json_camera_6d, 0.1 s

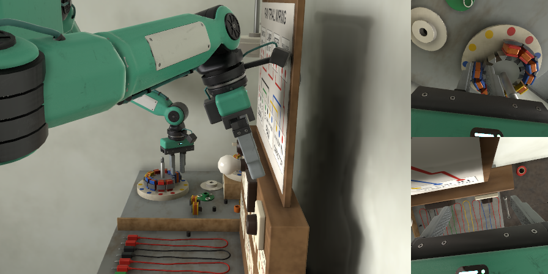R 77 32 723, 34 90 27, -1 30 -96, 110. L -100 119 1582, 0 96 29, -89 13 -43, 25. Base. Camera 653, 1 -96 -30
{"right": {"position": [0.077, 0.032, 0.723], "rotation": [0.941, -0.321, -0.111, -0.012, 0.295, -0.955], "gripper": 0.110}, "left": {"position": [-0.100, 0.119, 1.582], "rotation": [0.451, 0.265, -0.853, -0.893, 0.129, -0.432], "gripper": 0.025}, "base": [0.000, 0.000, 0.000]}

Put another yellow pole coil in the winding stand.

{"right": {"position": [0.077, 0.032, 0.723], "rotation": [0.940, -0.321, -0.111, -0.012, 0.296, -0.955], "gripper": 0.110}, "left": {"position": [-0.083, 0.131, 1.539], "rotation": [0.339, 0.278, -0.899, -0.941, 0.094, -0.325], "gripper": 0.025}, "base": [0.000, 0.000, 0.000]}
